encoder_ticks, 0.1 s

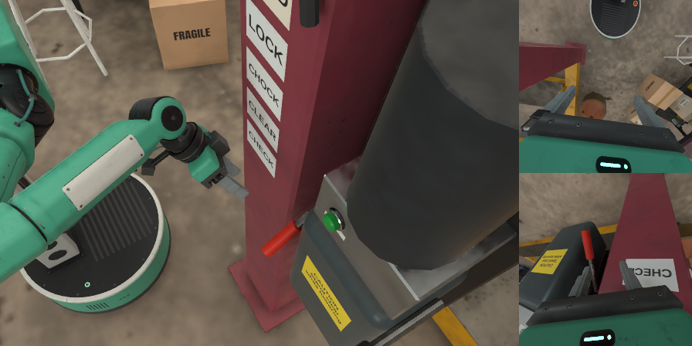R joints 40 123 -34 137 -103 67 -136, 386 -544 1195, 45 -41 -79, 23 91 -34, 54. L joints 134 12 -98 82 -48 98 -110, 501 -23 1379, 0 0 -100, 0 100 0, 110. Torso joints 690. Camera 203 -907 1969, 26 40 -88, 86 -51 2
2502,3448,1665,3606,881,2813,496,54,3570,2188,936,2978,1502,3167,792,110,690

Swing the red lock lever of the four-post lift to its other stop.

2539,3462,1489,3641,638,2726,612,54,3570,2187,935,2977,1502,3167,792,110,690
